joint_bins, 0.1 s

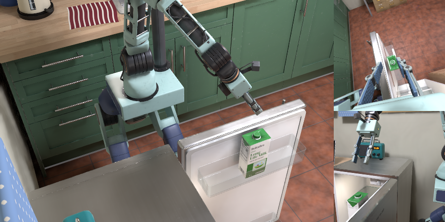R joints 4 8 23 110 33 55 94, 423 269 1014, 2 53 -85, 100 -5 0, 50. Torso joints 253. Camera 1305 -393 1987, -68 27 -68, 40 92 -4

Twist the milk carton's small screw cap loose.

113 139 127 116 99 131 158 92 128
